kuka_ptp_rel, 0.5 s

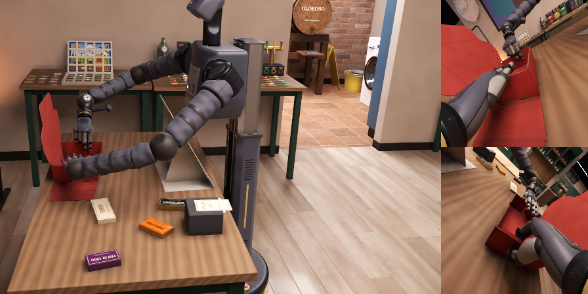R joints 52 54 -72 86 117 -50 -72, 515 -195 48, 4 21 -98, 17 96 21, 4, tips 15 30 124, 23 49 124, 5 48 125, -10 43 56, -22 42 51. L joints 52 23 -68 52 131 -61 -89, 560 34 17, -10 -49 -87, -8 87 -48, 28, tips 56 -104 74, 26 -141 101, 5 -154 102, -17 -145 98, -40 -123 86. Torso joints 683. Base. Camera 678 1772 790, -34 -87 -35, -94 34 5

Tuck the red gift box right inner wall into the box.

R: PTP_REL {A1 0.00, A2 -0.07, A3 0.00, A4 -0.13, A5 0.02, A6 -0.04, A7 -0.05}
R: GRIP(0.0)
L: PTP_REL {A1 -2.06, A2 -0.04, A3 2.59, A4 -0.06, A5 -0.28, A6 1.25, A7 -6.62}
L: GRIP(28.0)
L: SET_index({index_x 0.7, index_y -0.1, index_z -0.1})
L: SET_little({little_x 0.9, little_y -0.3, little_z -0.4})
